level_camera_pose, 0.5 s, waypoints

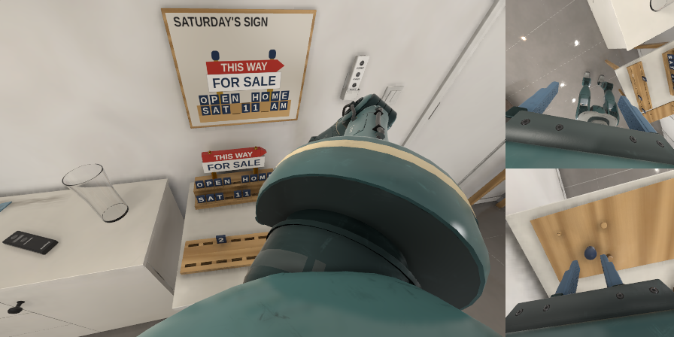R 269 585 606, 2 100 1, 18 0 -98, 39. L -387 108 -36, 0 100 0, 53 0 85, 110. Base. Head -58 40. Camera 649, 0 64 77, 100 0 0
R567646401502600501518500402039 L403527241500600500553500585110 B500500500 E500500

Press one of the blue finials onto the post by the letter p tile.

R569653401502600501518500402033 E501500
